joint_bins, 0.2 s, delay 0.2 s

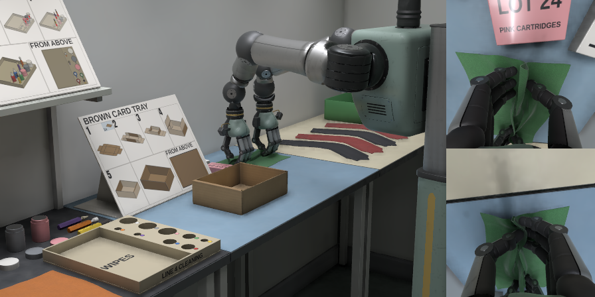R joints 95 -1 -127 46 -66 29 -48, 665 -82 17, -3 -1 -100, -99 -17 3, 0, tips 0 -4 139, 23 6 142, 0 14 145, -23 7 143. L joints 97 2 -127 56 -64 28 -23, 645 80 19, -4 0 -100, 98 17 -4, 16, tips 0 18 144, 23 -15 146, 0 -15 146, -23 -15 146. Torso joints 685. Base. Camera -1010 1658 646, 71 -65 -25, -68 -74 -1

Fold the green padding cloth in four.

128 128 128 129 128 128 128 0 128 124 130 128 129 128 128 129 128 128 130 128 128 128 128 129 128 128 128 0 128 120 124 128 133 126 128 132 126 128 133 126 128 128 128 128
